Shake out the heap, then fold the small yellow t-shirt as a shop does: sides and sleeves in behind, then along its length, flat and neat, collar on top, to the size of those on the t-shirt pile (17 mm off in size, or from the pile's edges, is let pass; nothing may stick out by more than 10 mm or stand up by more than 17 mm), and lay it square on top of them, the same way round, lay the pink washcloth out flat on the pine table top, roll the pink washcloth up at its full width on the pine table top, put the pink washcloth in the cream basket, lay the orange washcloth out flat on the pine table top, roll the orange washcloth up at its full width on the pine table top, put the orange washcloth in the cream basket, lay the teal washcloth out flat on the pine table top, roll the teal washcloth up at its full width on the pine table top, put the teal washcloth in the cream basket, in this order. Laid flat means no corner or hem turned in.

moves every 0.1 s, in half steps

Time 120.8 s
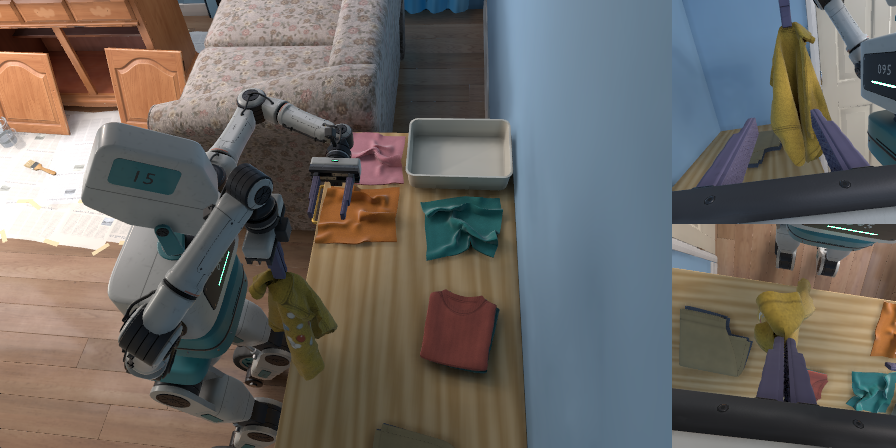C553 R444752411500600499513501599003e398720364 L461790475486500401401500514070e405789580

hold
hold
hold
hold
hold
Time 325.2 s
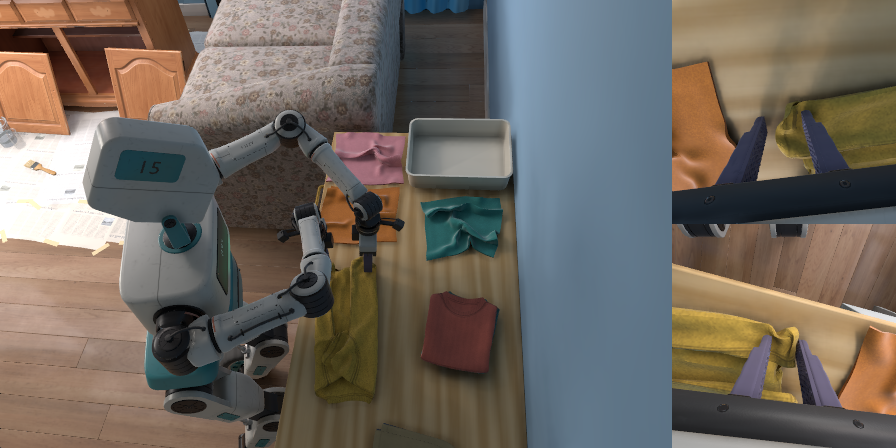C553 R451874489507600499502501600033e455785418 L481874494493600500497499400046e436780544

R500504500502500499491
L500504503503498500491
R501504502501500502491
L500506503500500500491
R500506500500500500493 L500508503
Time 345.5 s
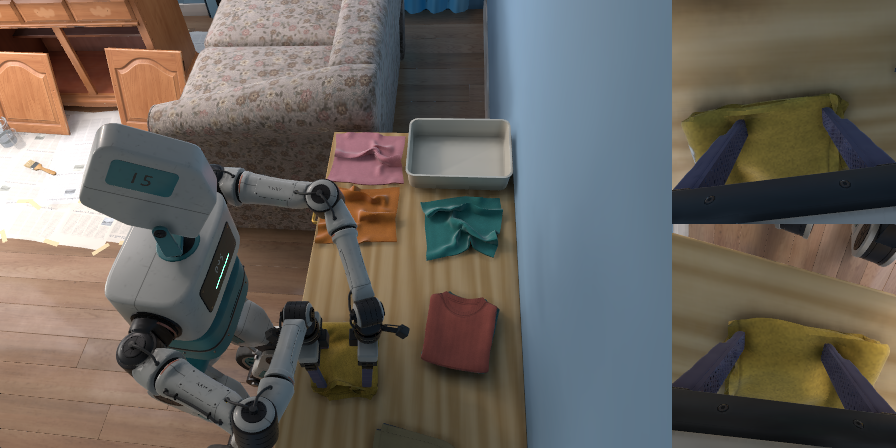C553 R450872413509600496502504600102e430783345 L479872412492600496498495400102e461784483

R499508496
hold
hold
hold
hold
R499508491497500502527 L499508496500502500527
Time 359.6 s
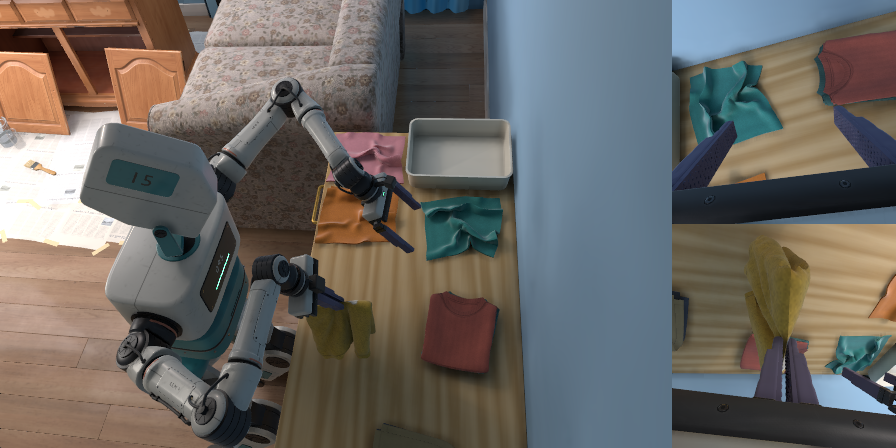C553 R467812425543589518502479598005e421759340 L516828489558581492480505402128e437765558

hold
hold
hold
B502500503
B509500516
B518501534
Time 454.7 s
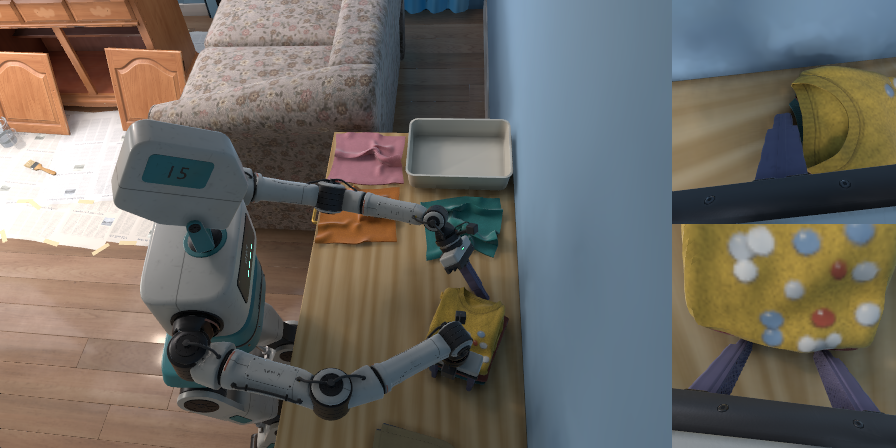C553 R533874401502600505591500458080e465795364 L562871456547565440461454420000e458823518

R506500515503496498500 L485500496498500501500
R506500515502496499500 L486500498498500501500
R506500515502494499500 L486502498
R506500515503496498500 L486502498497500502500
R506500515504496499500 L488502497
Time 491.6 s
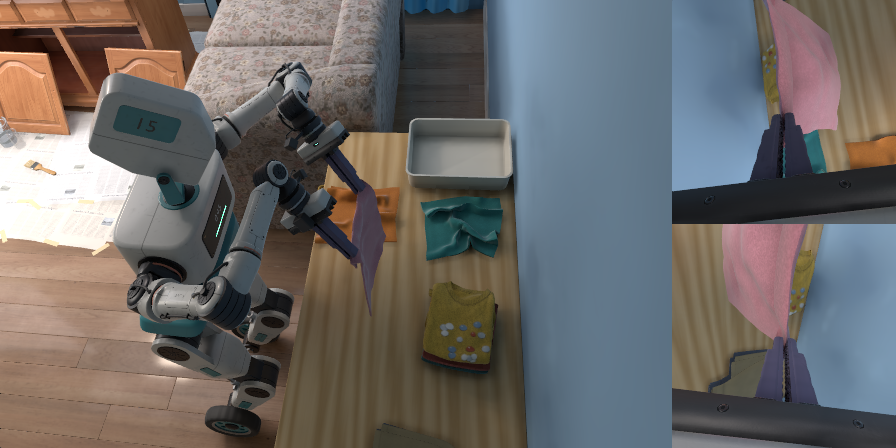C553 R478789445560575471576436491004e419746392 L483788492555571455424565509004e437775588

hold
hold
hold
hold
R509502499 L508504497
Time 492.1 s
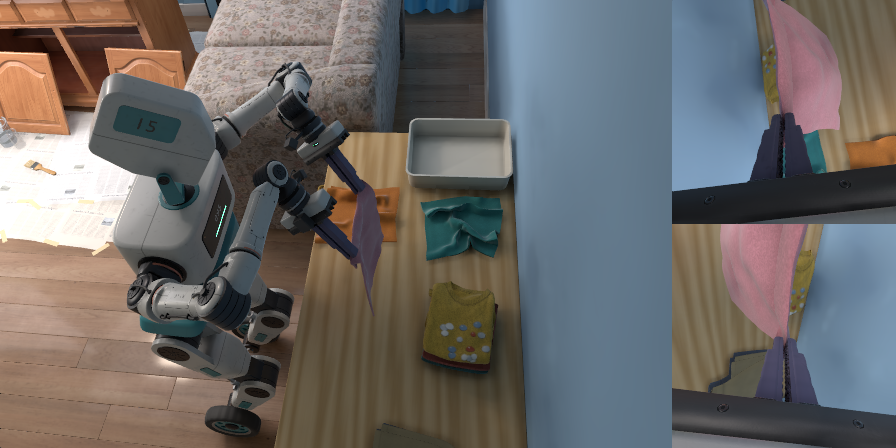C553 R478789445560575471576436491004e419746392 L483788492555571456424565509004e437775588

R518508497501500502500 L518508494
R528514495 L530514493500502503500
R534520493501500502500 L537518490501502504500
R539524492501502504500 L542524490501502504500
R540530491501502504500 L543530491501502504500
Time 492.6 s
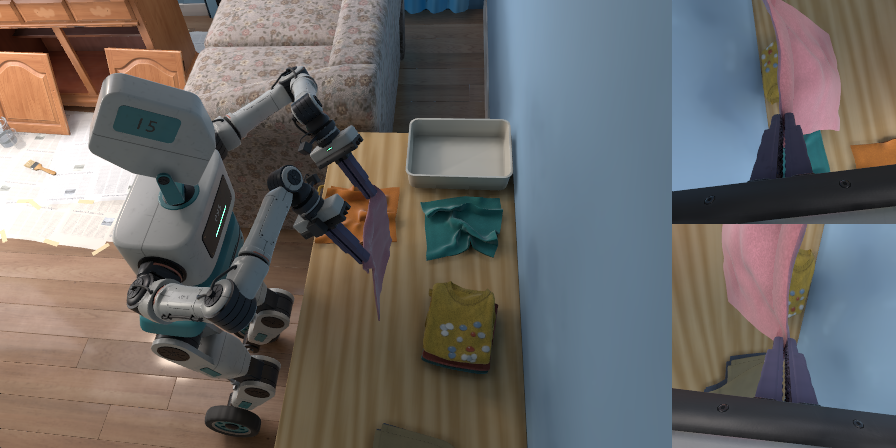C553 R485793443558577471578438490004e421749392 L491792490552573455422562510004e440777585

R541536493501500504500 L541536493501500504500
R537540493502500506500 L539540492501500504500
R533542494502500506500 L533544494501500504500
R529546496501500504500 L529548496502500506500
R526550499501500504500 L526548499502500506500
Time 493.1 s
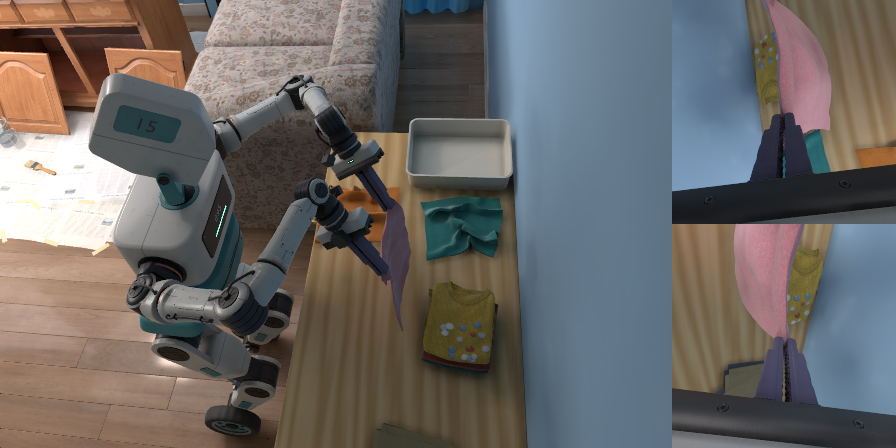C553 R495804441553580471581442489004e425755393 L501804488548576456419558511004e443783582

R522552497502500506500 L522550497500500507500
R515554497502500506500 L516554498500500507500
R509554499501500509500 L509556499500500507500
R497554502503500510500 L496556501501500509500
R485556503501500512500 L485554503501500512500
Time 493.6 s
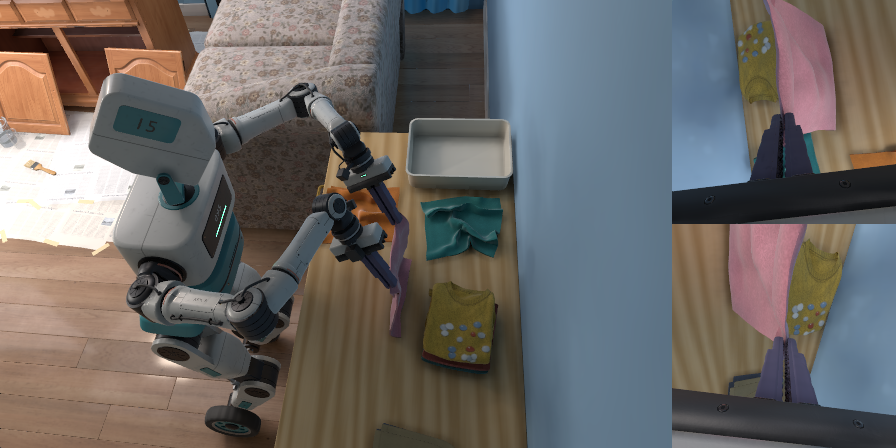C553 R499819441547584473585449489004e429763394 L504819488543579456415552511004e443789581

R477554502502500513500 L477552502502500513500
R471552504503500515500 L471552504503500515500
R466550504502500516500 L466550504502500516500
R465548506502500516500 L465548506502500516500
R463548507502500516500 L463548507502500516500
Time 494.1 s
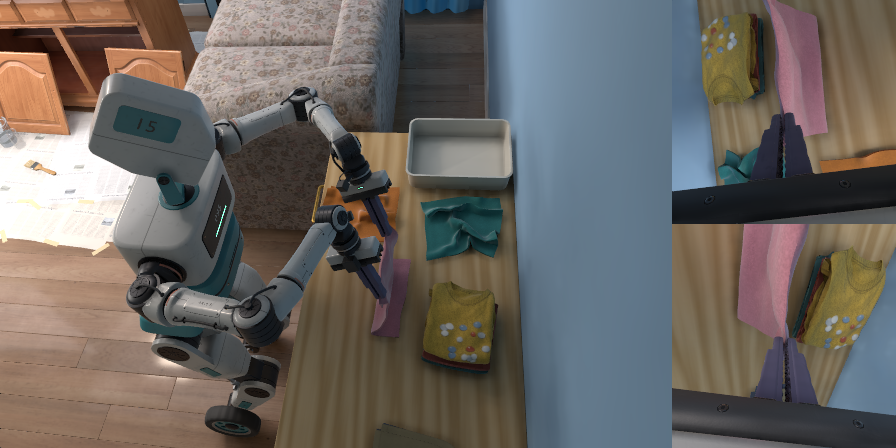C553 R491834442536590474591460488004e431769393 L496833489532585458409540512004e442794583

R462546505502500516500 L462548505503500518500
R461544503503500518500 L461546503503502518500e496506505
R459544505503500518500 L459542505502502516500
R456542504502500516500 L456540507502500516500
R455540505502500516500 L455540505502500516500
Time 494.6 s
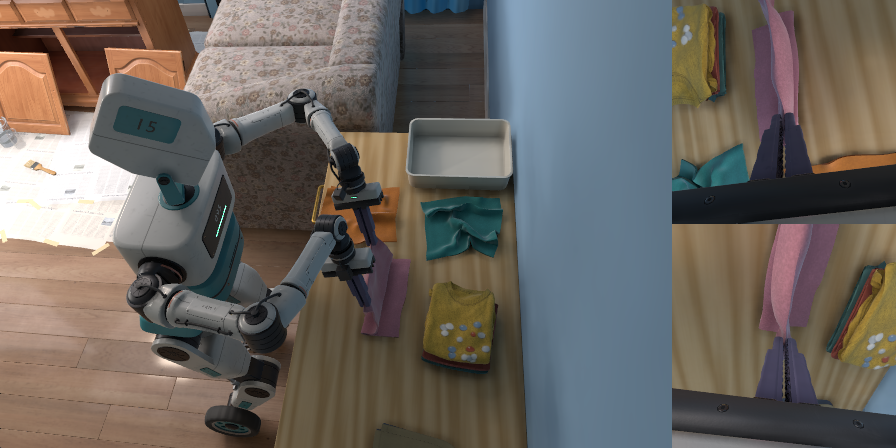C553 R480846443522594476596474488004e432774392 L485845490519589459404526513004e440797585

R453538507502502516500 L455538505502500516500
R453538507502500516500e502512499 L453538507502500516500
R453538507503500518500 L453536507503500518500
R453536507503500518500 L450536506503500518500
R450536506503500518500 L450536506503500518500
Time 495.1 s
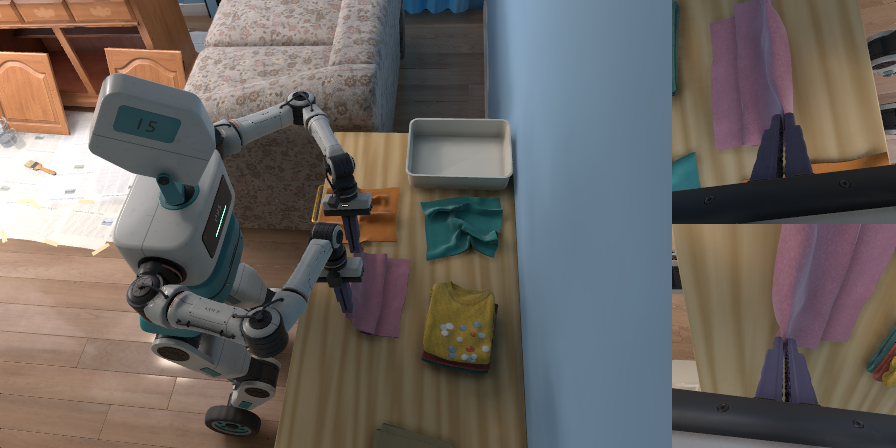C553 R467856445508597478599489487004e432779392 L472855492505592461401511513004e438801587

R450532506503500518500 L451534508503500518500
R453530507503500518500 L455530505502500516500
R459526505502500516500 L458524503503500515500
R466520504501500512500 L466518504501502512500
R478512503500500507500 L477514502501502509500
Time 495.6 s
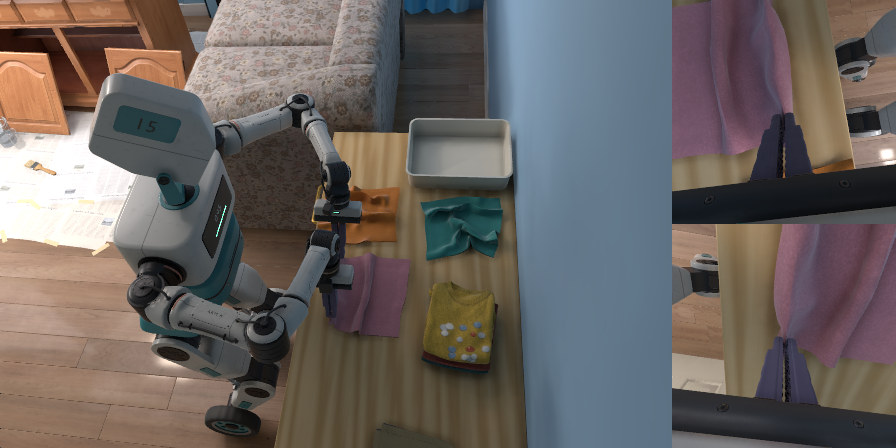C553 R455864447494598480599503487004e432784391 L461863494492593463401497514004e437804588

R487506502501500504500 L488508501
L496502501
hold
hold
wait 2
L502500499
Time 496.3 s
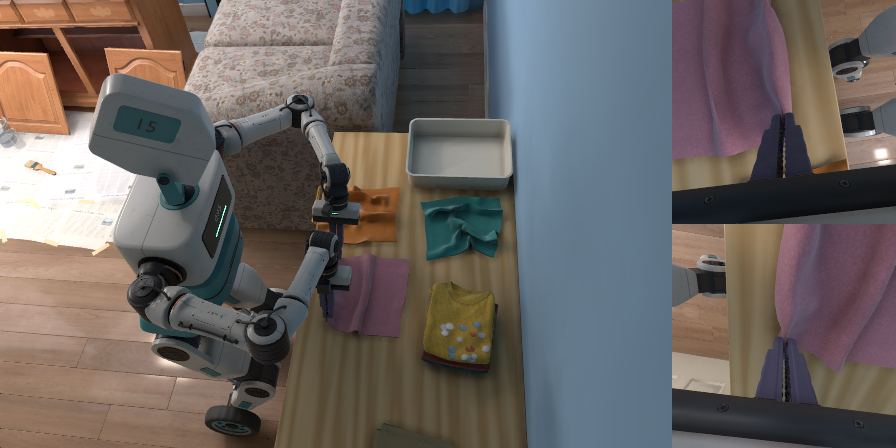C553 R453865447492598480599505487004e432785391 L459864494490593464401495514004e437804588

hold
hold
hold
R498502501 L497502502498498501500
R494504502 L492502503
R487506502500500503500 L487504502
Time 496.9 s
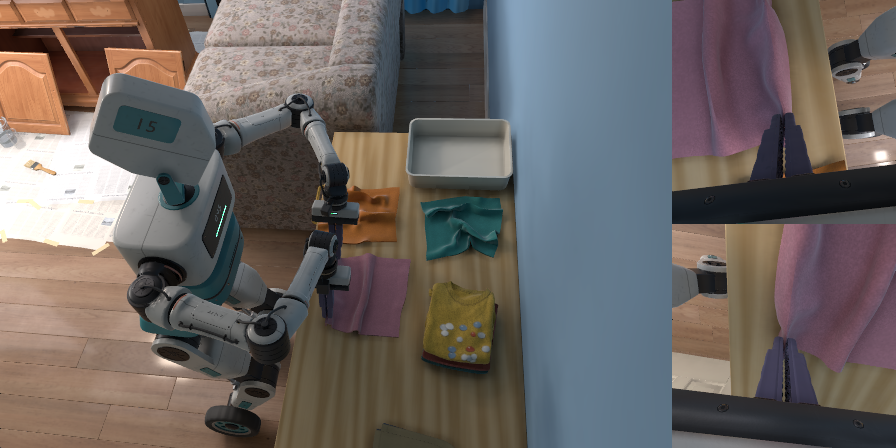C553 R452865447492598480599505487004e432785391 L458864494491592463401495513004e436805589

R484504502 L484504502501500502500
R480504502501500504500 L481506504501500504500
R480506502501500504500 L478506503501500504500
R480506502502500506500 L477506502500502507500
R477506502500500507500 L478506503500502507500
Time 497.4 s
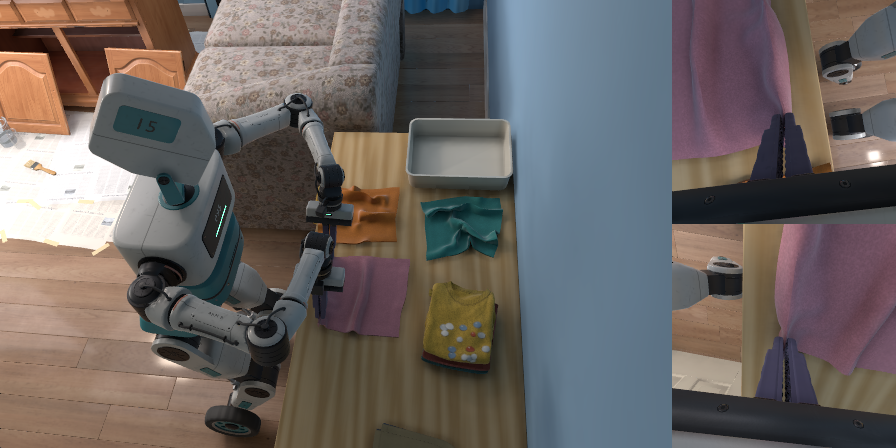C553 R447867448489597480599509487004e432786391 L452866495487592463401491514004e435805590

R480506502500500507500 L480506502500500507500
R481504504500500507500 L481504501502500506500
R485502503502500506500 L487502502502500506500
R490502503501500504500 L490502503501500504500
hold
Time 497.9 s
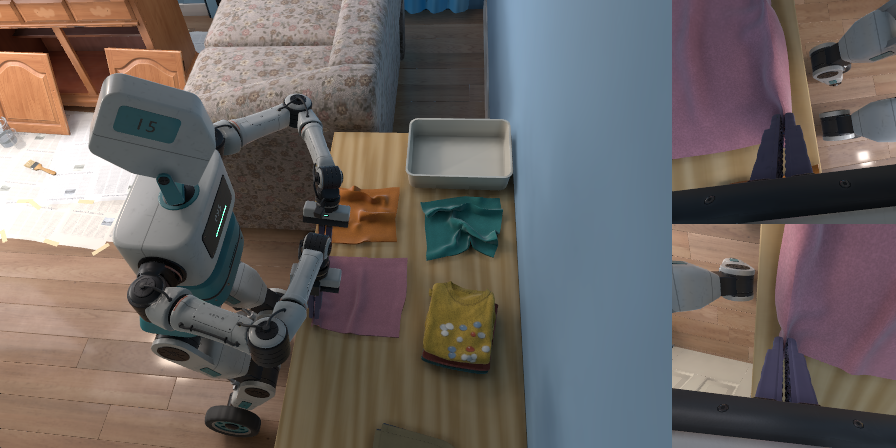C553 R443867449484597481598514487004e432788391 L449867495483592464402487513004e434806590

L497500500
hold
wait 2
R497500500501502504500 L500500500501500504500
R494500499503502510500 L499498498503502510500
R492500499503502515500 L497498500502502516500
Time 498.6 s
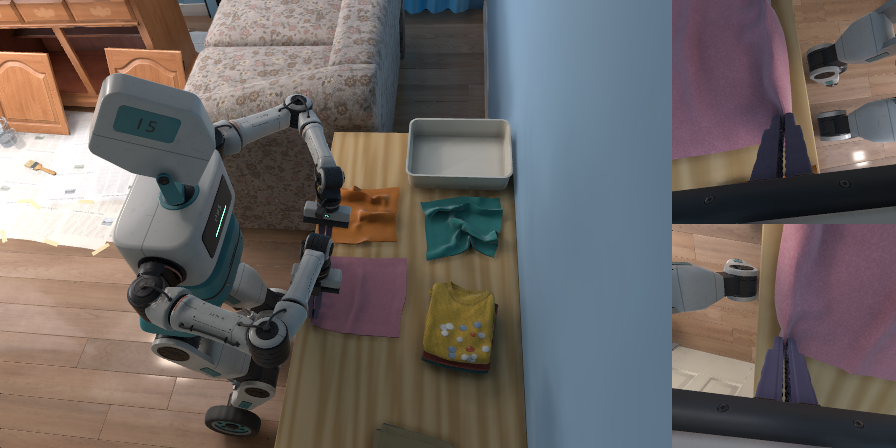C553 R442867448480596481598517486004e432788391 L448867495480591465402483514004e435806589

R492500499504502519500 L496500501502502520500
R491500501503504522500 L497502502503504522500
R491502501502504523500 L497502500503504522500
R496506501502502516500 L500506500503502515500
R500514500501502504500 L503514500501502504500
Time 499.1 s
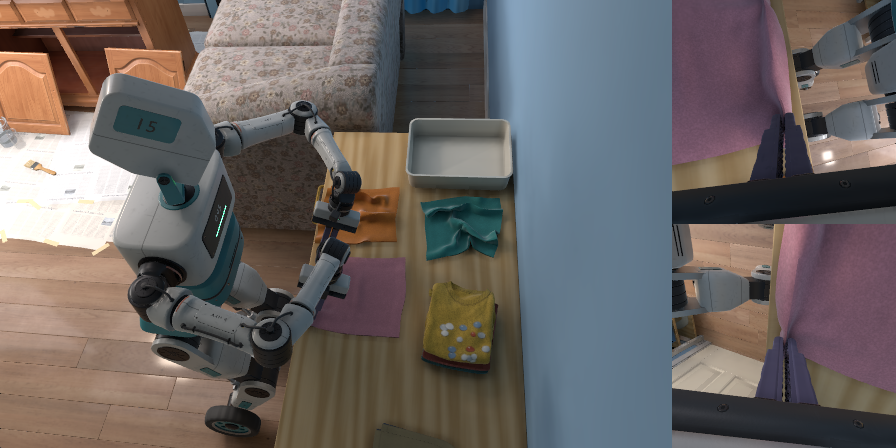C553 R440868448463592485592535485004e433792392 L448867495463587468407466515004e438808584

R504518499499500491500 L507518500499502491500
R507518500497500482500 L509518499497500482500
R507514500497500475500 L506516498495498476500
R506510498497500475500 L504512499497498475500
R504506499497500478500 L503506500495500476500
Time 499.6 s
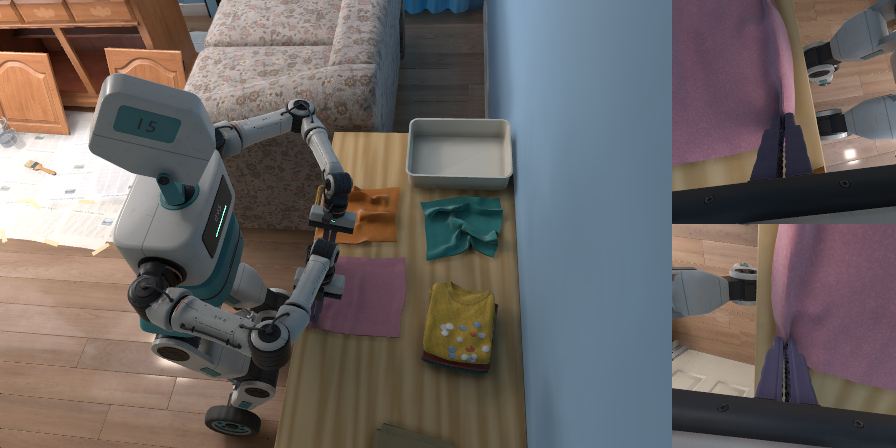C553 R442872448478596483597519484004e432791391 L449871495477591466403481516004e436809587

R504504499497500478500 L503504500497500478500
R503502500497498482500 L502502499497500482500
R500502500499498488500 L500500497497500490500
R500502500498500494500 L500500500498500494500
Le500492503
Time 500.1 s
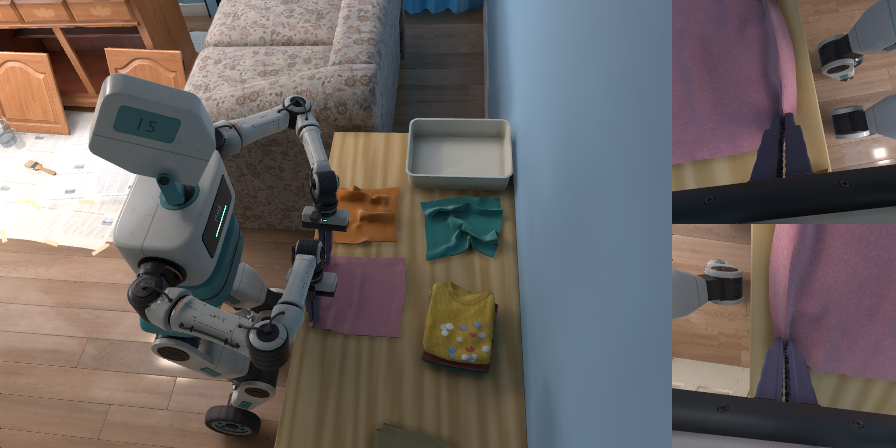C553 R442873448492598480599505484004e432790390 L450872495489592463401495516004e433808591

hold
hold
hold
R501502502500500497500 L500504500500500497500
R500504500500500493500 L500506500500500493500
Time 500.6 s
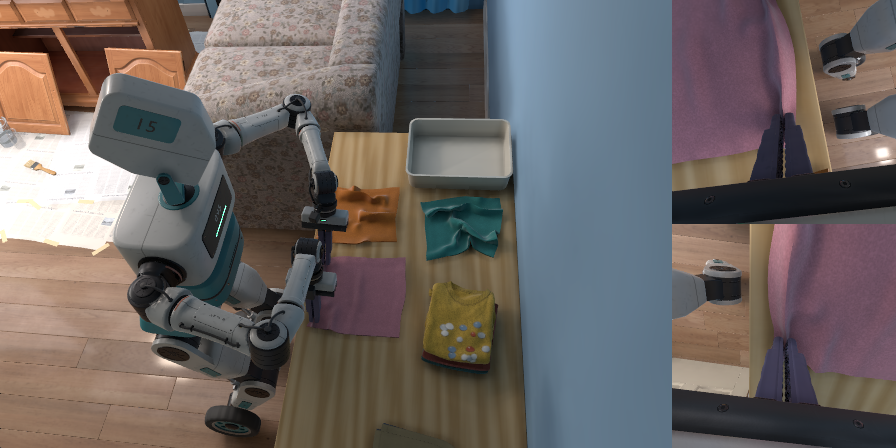C553 R443873448493598480599504484004e432790390 L450872495491593463401497516004e433807591

R500504500499500491500 L500506500500500493500
R500504500500500493500 L500506500500500493500
hold
hold
hold
R500504500500500500533 L500504500500498500533
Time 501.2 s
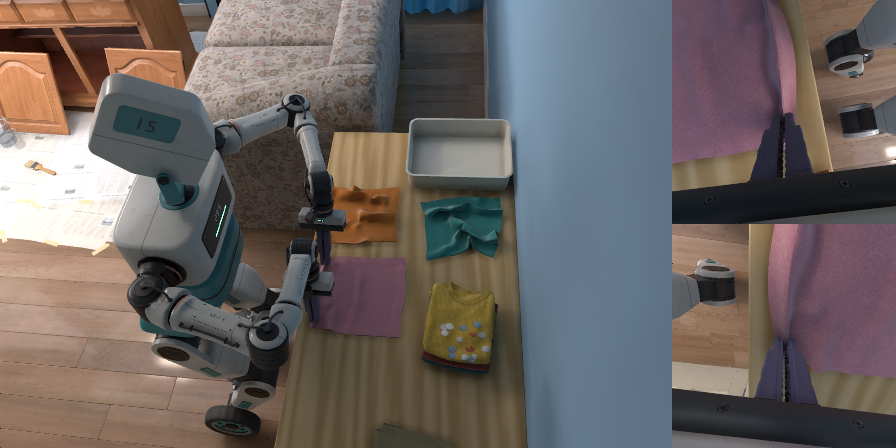C553 R442873448497598480599500484004e432789390 L450873495495593463401501516004e432808592

hold
hold
hold
hold
hold
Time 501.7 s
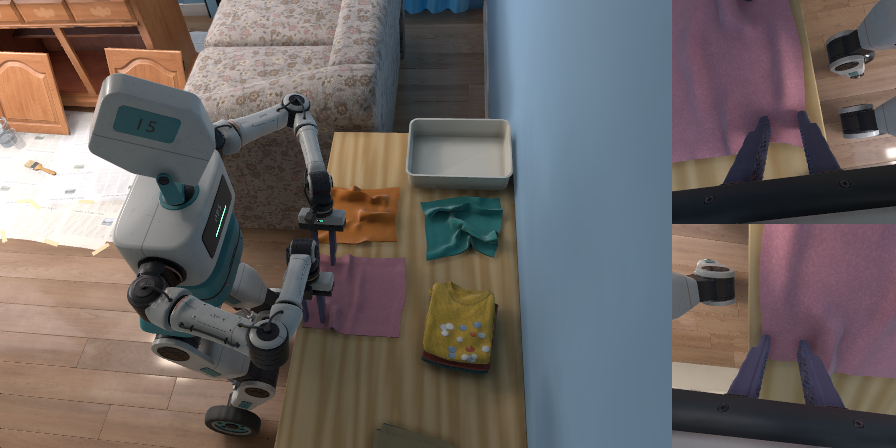C553 R443874448497598480599499484037e432789390 L449873495495593463401501515037e432808592

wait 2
R497502500 L498506501
R490504500 L491506501
R486504500 L484504502
R483504500 L481506504
R486504500 L485506503
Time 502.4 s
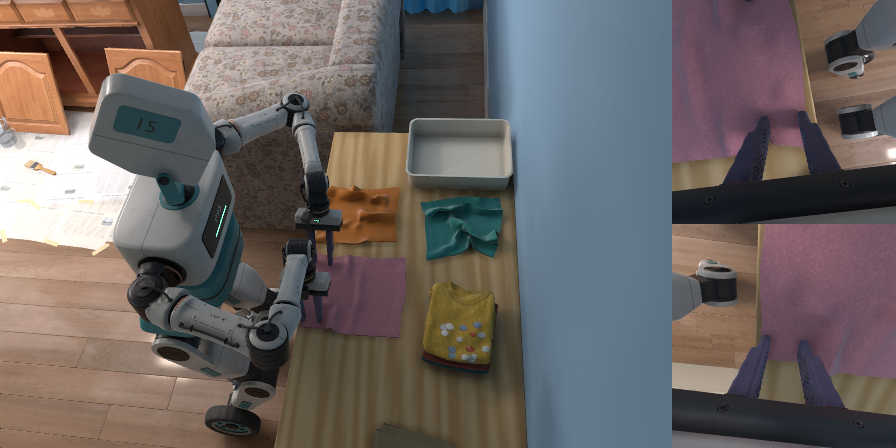C553 R440874449498598480599499484037e432789390 L447873495496593463401502515037e431808593

R490504500
hold
L496506501
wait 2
R499496498 L496500501
R499490498 L496492501
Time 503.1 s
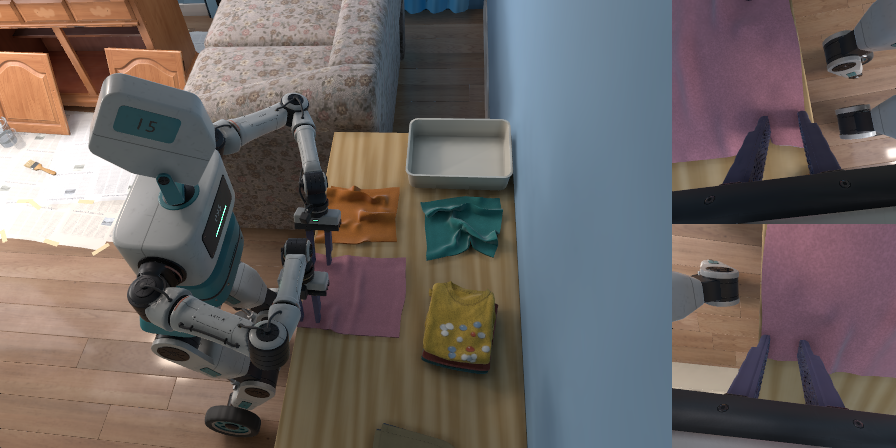C553 R439873449497598480599500484037e432789390 L446873495495593463401501515037e431808593

R500480500 L497482500
R500472500 L500472500
R500468500 L502468499
R500470500 L500470500
R500478500 L500478500
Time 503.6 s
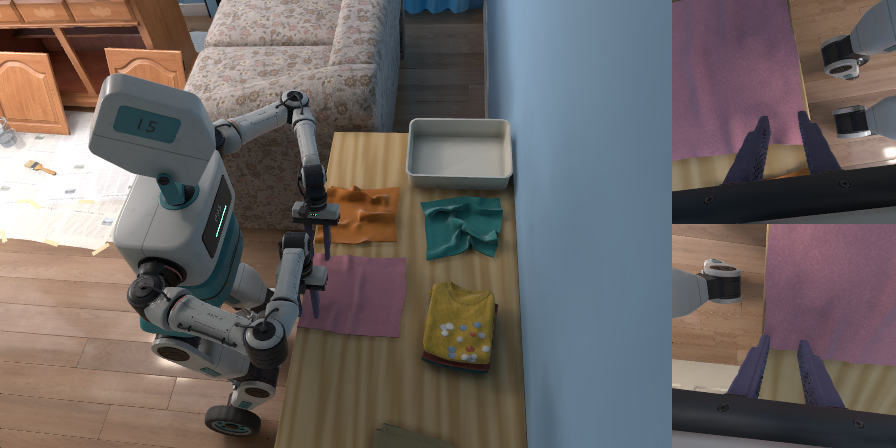C553 R439866449497598480599500484037e432786389 L446865495495593463401501515037e432805593

R500484500 L500484500
L500492500
R500498500
R500500500
hold
L500500500 B499500500
B490500500
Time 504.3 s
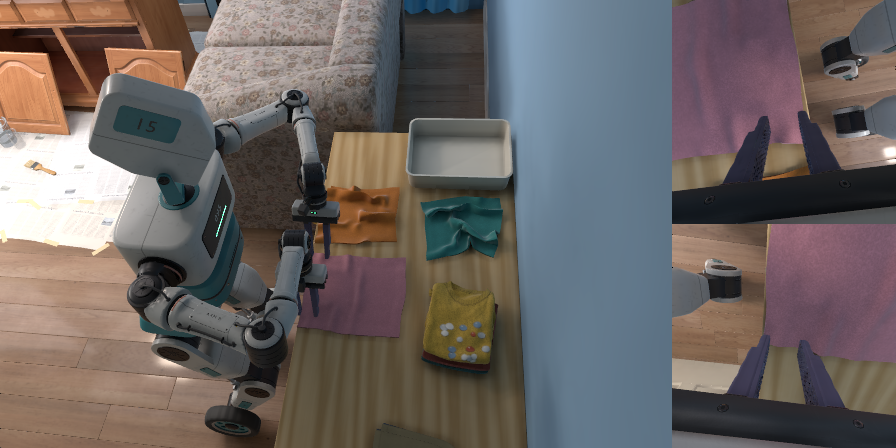C553 R439864449497598480599500484037e431785389 L446864495495593463401501515037e432804593

B475500500
B462500500
B457500501
B463500501
B477500500
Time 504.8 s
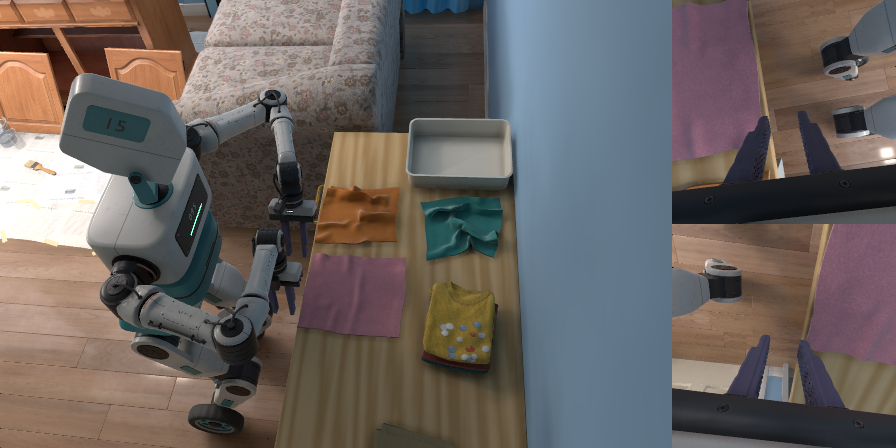C553 R421864451497598480599499484037e413785392 L428863498495593463401501515037e414804596

hold
hold
hold
hold
hold
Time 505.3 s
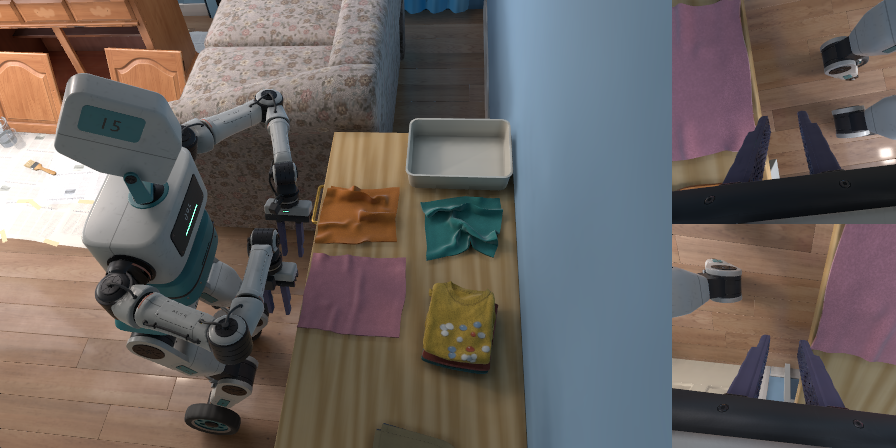C553 R419864451497598480599500484037e412785392 L426864498495593463401501515037e412804596

hold
R503500500502500496497 L500500497500500497497
R504500502507498493500 L504500495501500492500
R508500504511496487507 L505502494503498488507
R511502505513496483500 L507502490502498486500
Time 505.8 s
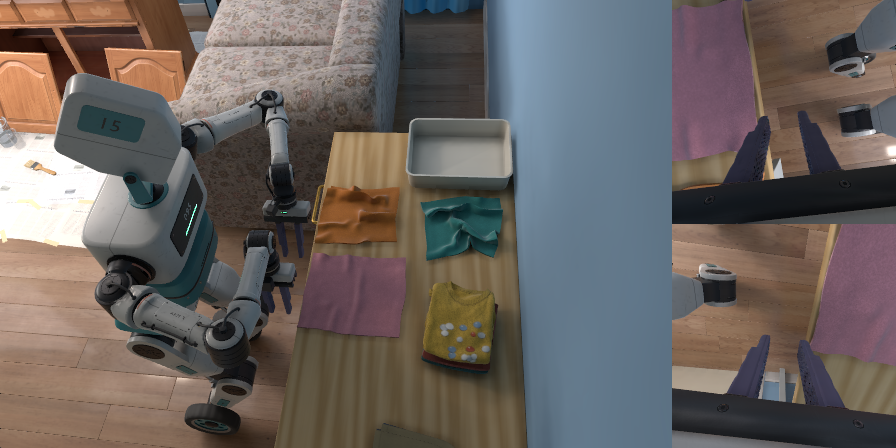C553 R420864452501599483599496485037e410785389 L427864497499593464401505515037e413804595

R513504505513496481500 L509502489503498483500
R513504505515496480500 L512502489503496480500
R516504506517494478500 L512504489505496479500
R516506506517494478500 L513506491505498479500
R516506506517494478500 L516506491503498480500
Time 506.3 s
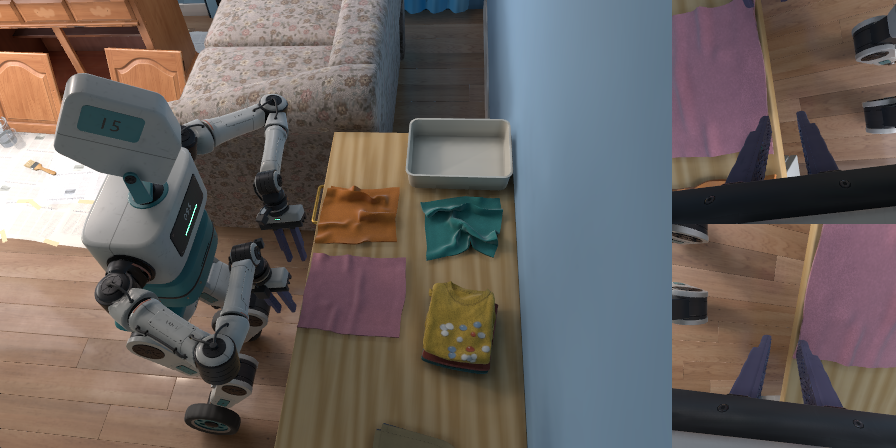C553 R424865453523597498597477488034e405786380 L430865494518593468404523513034e416806591

R518506504517494478500 L515508494503498480500
R517508503518496480500 L514508495505498479500
R517508503517496478500 L515508494505498479500
R518510504514494478500 L518512497503498480500
R517512503509496479500 L519514499502498479500
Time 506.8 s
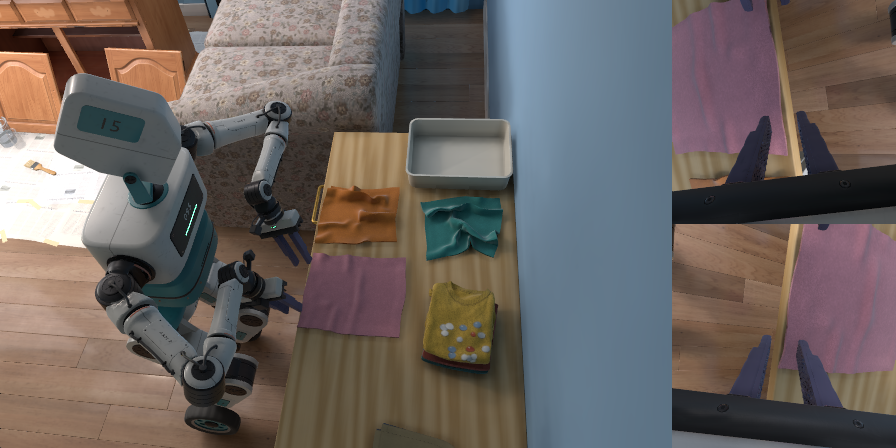C553 R429868454542590514591459488034e398792371 L434867492536589471409540512034e418809587

R517518500503498480500 L517520500500498480500
R516526498500498483500 L516526498497500482500
R516524498500500486500 L513524498498500487500
R510518497499500488500 L509518499500500490500
R504508499 L504510499500500493500
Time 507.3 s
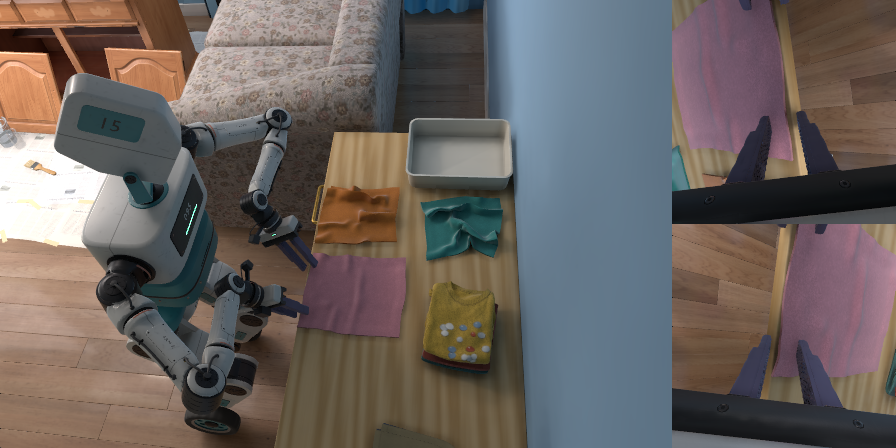C553 R433873454555582516584446489034e396799370 L438873492549582471416553512034e416815586

hold
R500500500
hold
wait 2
R501506502 L503506500
R503512500 L503512500
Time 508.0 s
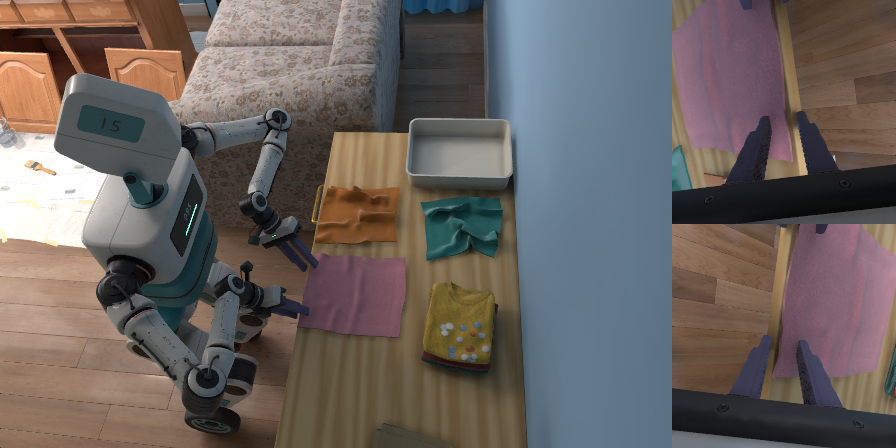C553 R433874454555582515583446489034e396800371 L439874492550582471417555511034e416816586

R503514500499500498500 L503514500500500503500
R503512500e505504507 L503512500
R503508500e505496504 L502508499
Re502498503
hold
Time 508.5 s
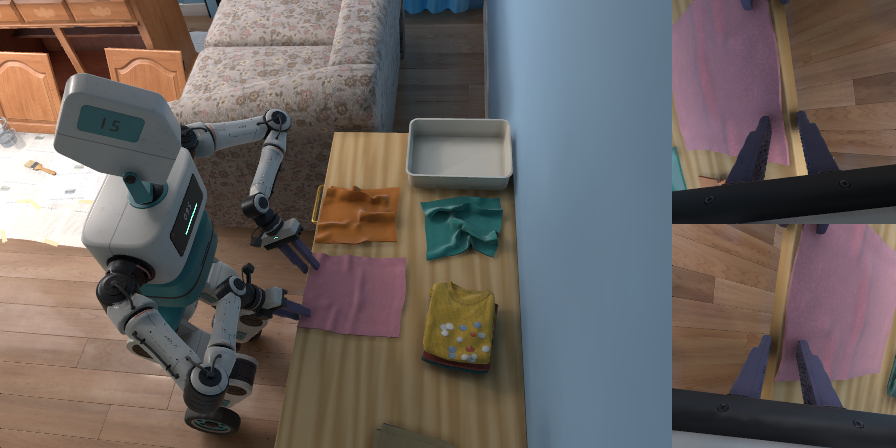C553 R434876454556581515583445489034e397801372 L439876492549582470417554511034e415816587

hold
hold
R499500498501502502492 L500502500500500500492
R497500500 L497502500
R497500500501500502500 L496502501
R497500500
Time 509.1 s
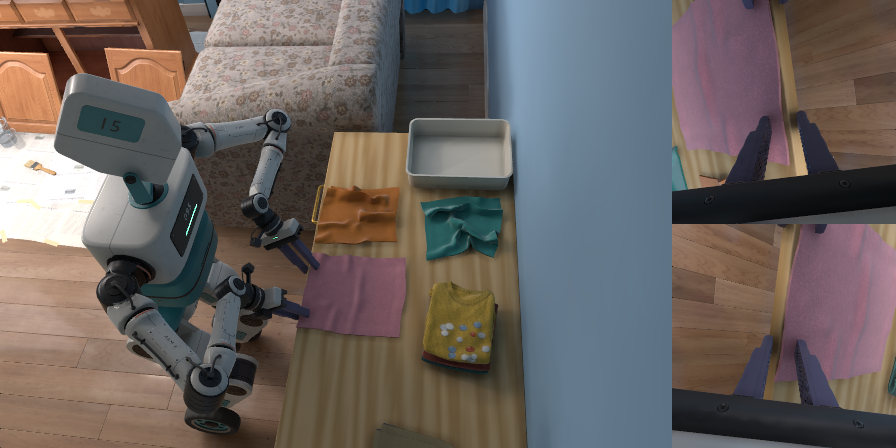C553 R434876454556581515583445488027e396801371 L439876492550582470417555511035e415817586

L497502500
hold
hold
hold
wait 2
R497502500500500503491 L497504500501500502490
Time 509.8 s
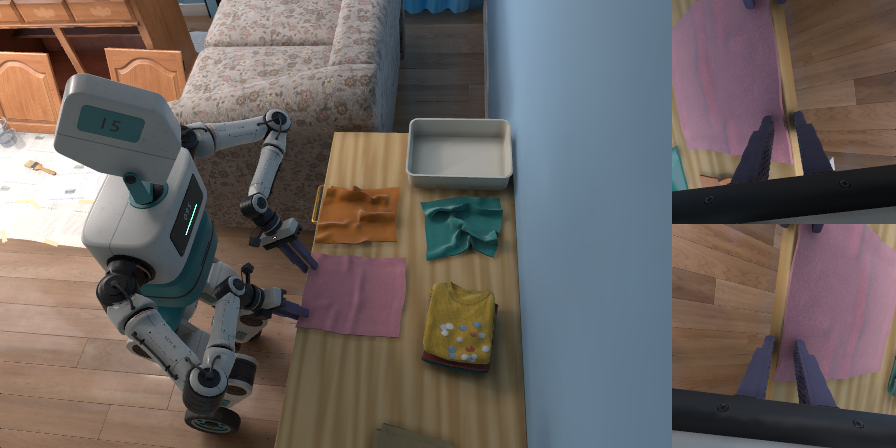C553 R433876454556582515583445488027e396801371 L438876492550581471417555511028e415817586

R494502499 L496502501
R493500500 L494502502
R494500502 L494502502
R496504501
hold
hold
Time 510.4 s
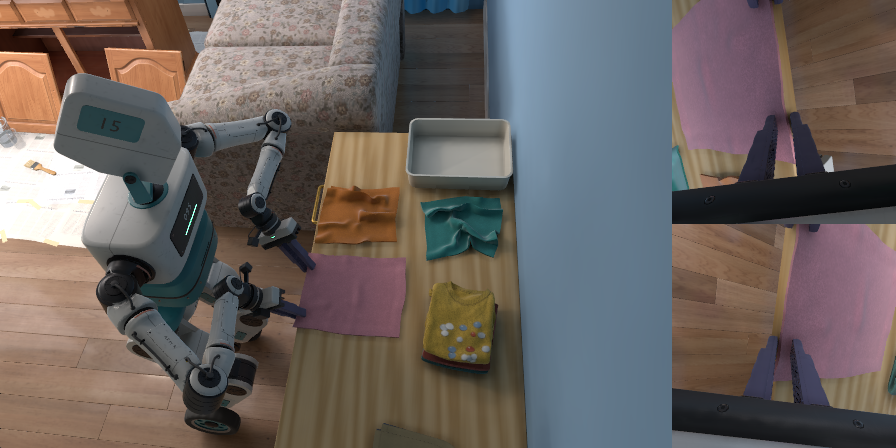C553 R432875454556582515583446488018e396801371 L438875492550581471417555511019e415817586

R496504501500500503491 L496506501501500502491
R494502502 L494504502
R496506501500498503500 L498506501501500504500
R496506501 L497506502e503492500
R496504501
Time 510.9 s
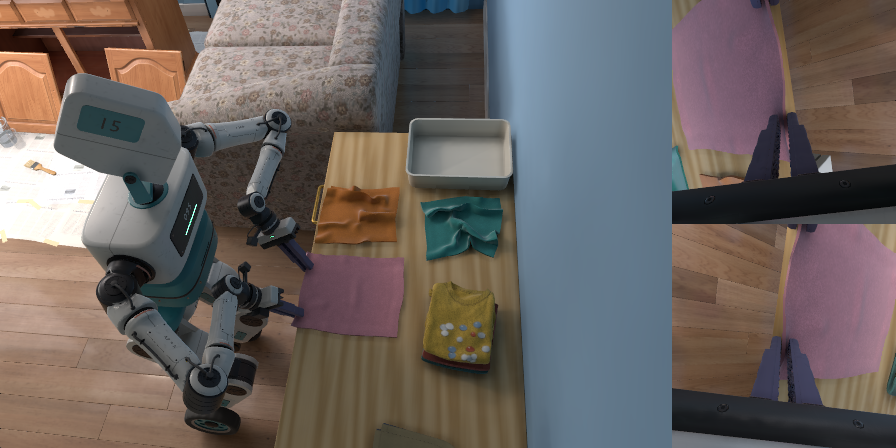C553 R432875454556582515583445489009e396800371 L437874492550582471417554511011e416816586

R496506501
hold
hold
R496504501500500503497 L496506501500498503497
R496502501500500503506 L494504502500498503506
R496502501 L494504502
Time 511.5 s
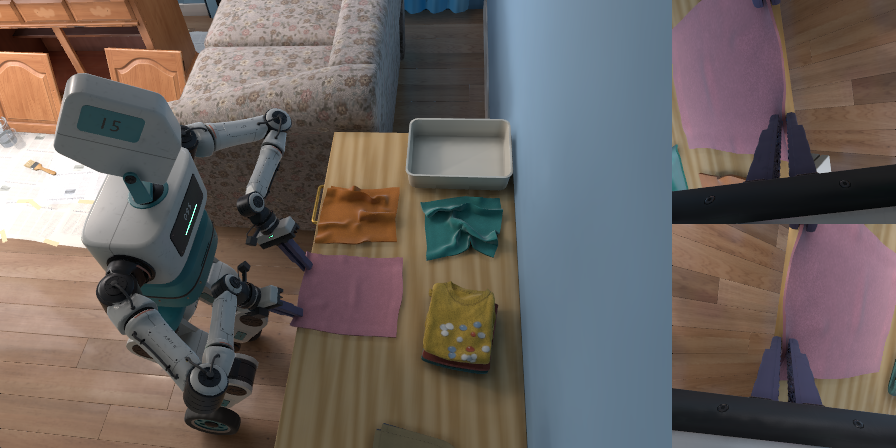C553 R431874454555582515584446489009e397800371 L436874492550582471417555510006e416816586

R496500501 L496502501501500502506
L496504501502500503506
R500502500500500500506
R500502500 L500504500500500503506
hold
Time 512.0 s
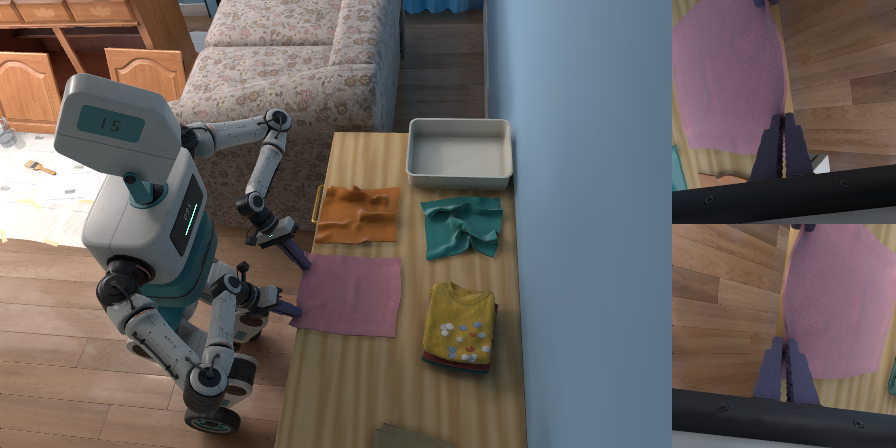C553 R430874454555582515583446489007e397800371 L436874493549582471416554511005e416816586

L498506501500500500500
R500502500501500502506
hold
hold
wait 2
R500502500499500506490 L500502500501500509490
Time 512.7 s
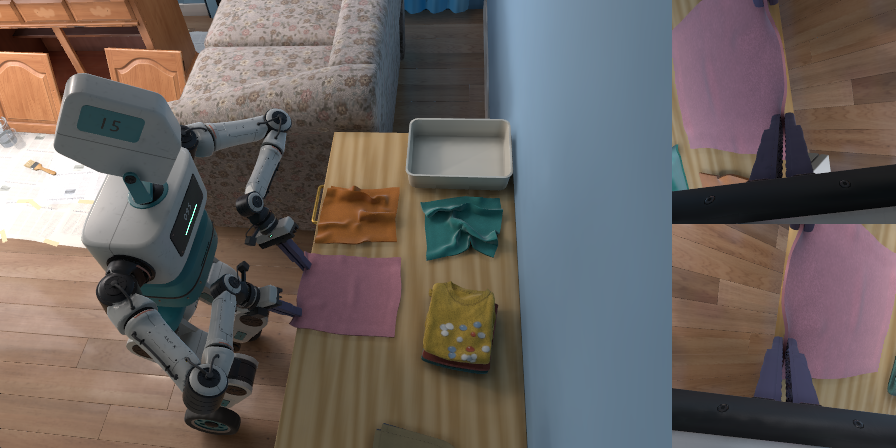C553 R431874454555582515583446489005e396800371 L436874493550582471417555511005e416816586

R502498499501502512500 L501500502503502515500
R502498499504502519500 L504496499502502520500
R503494498504500527500 L506492501503500525500
R505492497505500531500 L506492501504500529500
R508490497506500533500 L509490499503500532500
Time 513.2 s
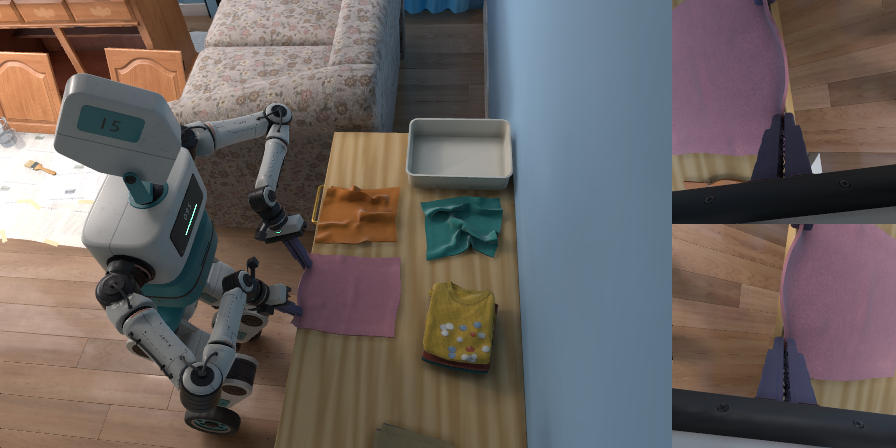C553 R431872454539590517592463487003e396794370 L437872493533590473408537513003e418810586

R510490497508498531500 L509490499502500533500
R512492499508498531500e503474500 L509492499502502533500
R510492500508500531500 L509492499500502532500
R509492499508500531500 L510492497500500532500
R509494499508500531500 L510494497499500533500
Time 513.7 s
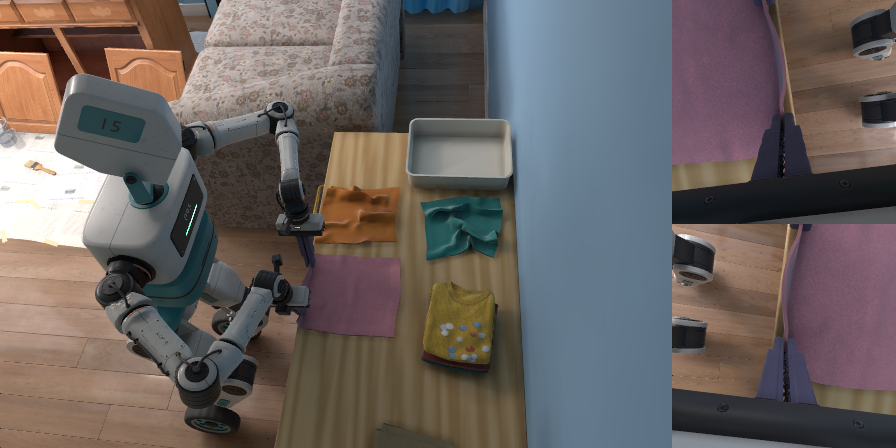C553 R434870454511596524599492487003e397789370 L439870492503597474401507513003e421806583

R510496497508500531500 L512496499499500533500
R512498499508500531500 L512496499500500532500
R510498500508502531500 L510498497500498532500
R510500497508502531500 L512500499500498532500
R510500497508500531500 L512500499500500532500
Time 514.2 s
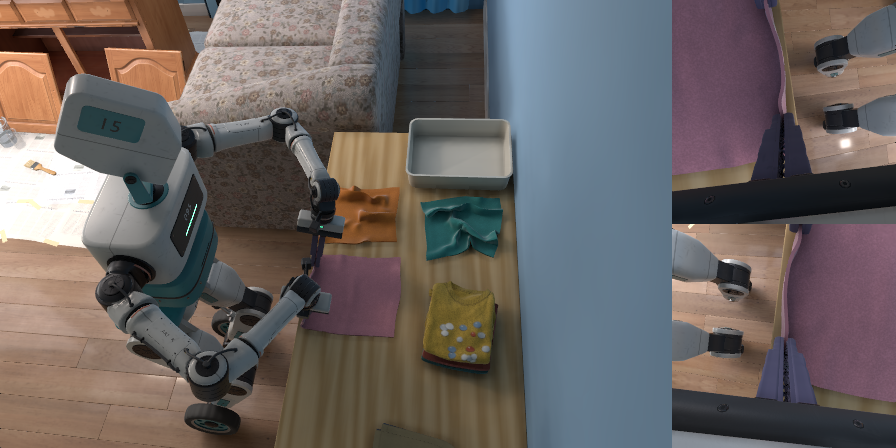C553 R437869453482593532596523486003e401792375 L442869492474593474404476513003e425807576

R512502499508502531500 L512502499500500532500
R512504499507502530500 L512504499500498532500
R512504499508502529500 L512504499500498532500
R513504498508502529500 L512504499502498530500
R512506496508502529500 L513506498501496529500
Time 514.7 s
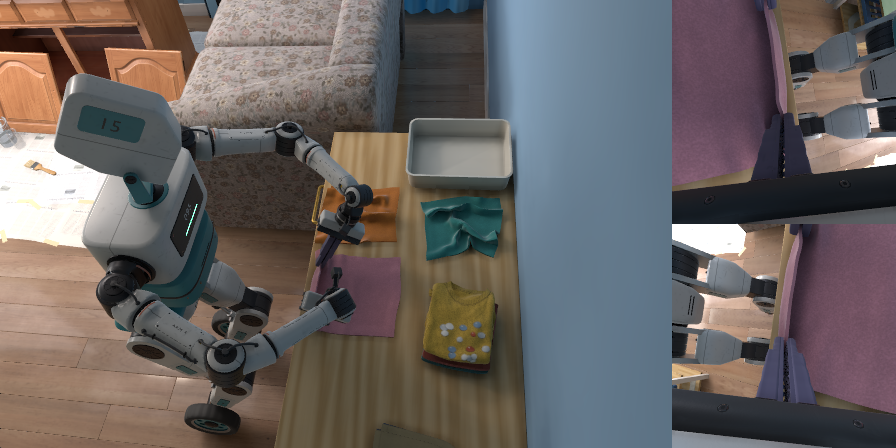C553 R441869453457581540585551488003e408799386 L446870492447581474415448512003e429810563

R510506497506502525500 L512506499500496524500
R507504500504502519500 L509504499501498519500
R504502499502502513500 L504502499502500513500
L503502500500500507500
R502502499
